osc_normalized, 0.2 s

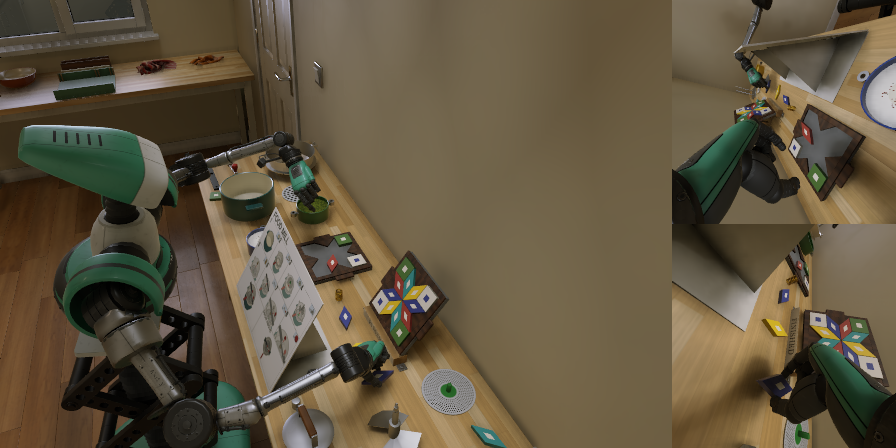R 607 -285 42, 45 -8 -89, 18 98 0, 17, tips 15 24 124, 15 69 125, 6 44 63, -10 41 56, -22 42 51. L 533 308 176, 46 -4 -89, 9 100 0, 28, tips 15 -17 124, 15 -77 125, 6 -44 74, -10 -40 66, -21 -39 60. Base. Camera 382 -1036 1073, 14 80 -59, 98 -18 -2

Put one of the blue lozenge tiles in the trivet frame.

[0.001, -0.004, 0.136, 0.000, 0.001, -0.097, 0.97, 0.000, 0.000, 0.000, 0.000, 0.000, 0.000, 0.000, 0.000, 0.000, 0.002, 0.011, -0.005, 0.000, 0.000, 0.000, 0.000, 0.000, 0.000, 0.000, 0.000, 0.000, 0.42, 0.000, 0.000, 0.000, 0.000, 0.000, 0.000, 0.000, 0.000, 0.000, 0.000, 0.000, 0.000, 0.000, 0.000, 0.000, 0.000, 0.000, 0.000]
